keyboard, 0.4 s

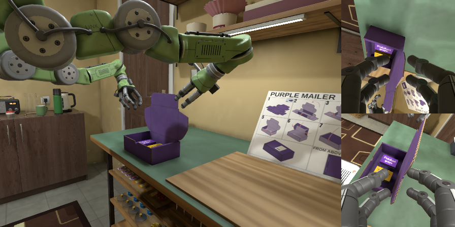R 49 62 714, -57 63 52, 50 -23 83, 28, tips 19 -22 147, 18 22 147, -18 22 146, -18 -22 146. L -185 116 968, 44 77 -46, 57 16 81, 27, tips 19 22 146, 18 -22 146, -18 -22 147, -18 22 147. Base. Camera 1136, 0 16 99, 100 -1 0

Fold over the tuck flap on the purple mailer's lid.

R> d1 r13 w14 k5 e12 j9 L> d35 r10 s9 i1 e10 l6
